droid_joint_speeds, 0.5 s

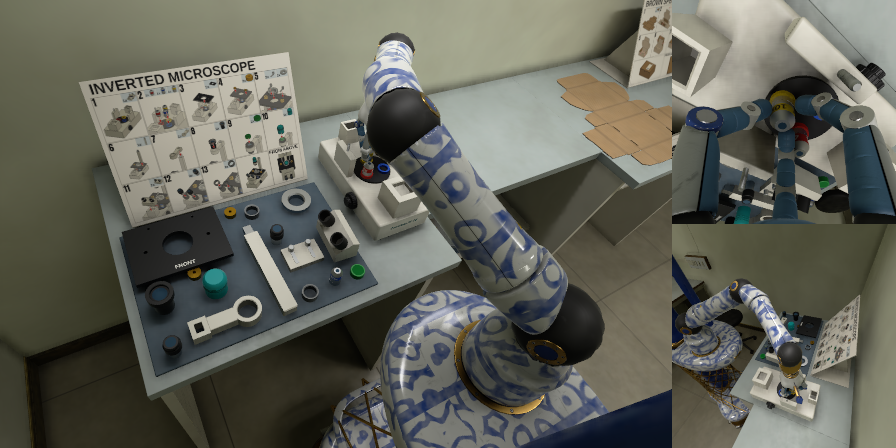R joints -30 61 -65 80 56 74 133, 604 -51 105, 0 0 -100, -99 -15 0, 28, tips 0 -22 145, 21 8 146, -17 13 146. Torso joints 578. Base. Camera 14 436 754, 50 -37 -78, -44 -89 14

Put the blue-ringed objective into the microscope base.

[-0.01, -0.06, -0.03, -0.02, -0.05, 0.06, 0.01, 0.77, 0.000, -0.004, 0.003, -0.001, 0.004, 0.002, -0.005, 0.000, 0.002, 0.000, 0.000, 0.000, 0.000]
